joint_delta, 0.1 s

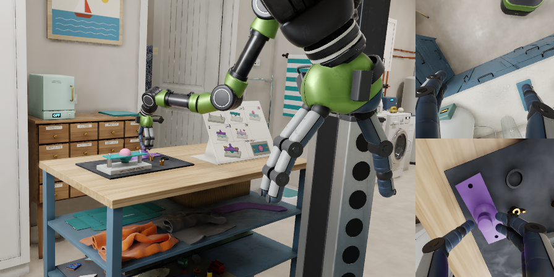R joints 41 18 74 -23 -58 -143, 480 -611 62, 0 0 -100, -31 95 0, 37, tips 0 -27 146, 12 27 146, -12 26 147. L joints 56 64 31 -36 -115 -66, 403 799 295, 0 0 -100, -100 0 0, 126, tips 0 75 145, 12 -74 147, -12 -74 147. Torso joints 775. Base. Camera 657 1205 420, -25 -95 -17, -97 24 6

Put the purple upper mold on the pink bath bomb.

R500500500499500500496t500504500i500497500m500496500 B500500500
